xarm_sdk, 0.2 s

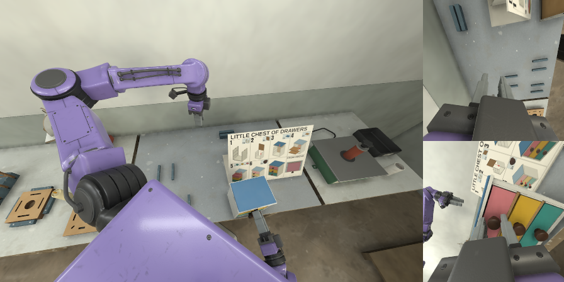R 286 -65 141, 69 73 0, 35 -33 -88, 31. L 439 320 326, 1 0 -100, -93 -37 -1, 24. Base. Camera 111 40 771, 48 32 -81, 55 -83 0
right.set_servo_cartesian([286.4, -64.8, 141.1, -89.8, -28.8, -43.3])
right.set_gripper_position(277)
left.set_servo_cartesian([438.6, 319.9, 325.6, -179.7, -0.2, -68.5])
left.set_gripper_position(215)
base.move(0.0, 0.0, 0.0)

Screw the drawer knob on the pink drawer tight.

right.set_servo_cartesian([286.3, -64.8, 141.2, -89.5, -37.7, -43.5])
left.set_servo_cartesian([438.8, 320.0, 325.8, -179.7, -0.2, -68.5])
